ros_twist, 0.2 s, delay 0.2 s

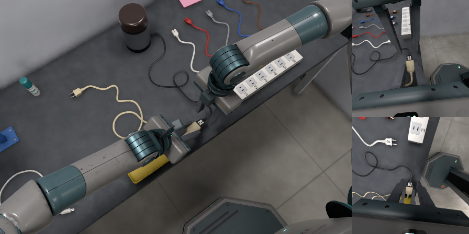R 498 -110 83, -2 16 -99, -100 -6 1, 44. L 494 -53 55, 5 -66 -75, -100 -7 0, 27. Camera 292 141 944, 28 -19 -94, -58 -82 -1

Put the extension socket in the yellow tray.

right_twist: {linear: {x: 0.005, y: -0.123, z: 0.104}, angular: {x: 0.00, y: 0.00, z: 0.00}}
right_gripper: {position: 0.044}
left_twist: {linear: {x: 0.019, y: 0.154, z: 0.024}, angular: {x: -0.03, y: -0.01, z: 0.00}}
left_gripper: {position: 0.000}
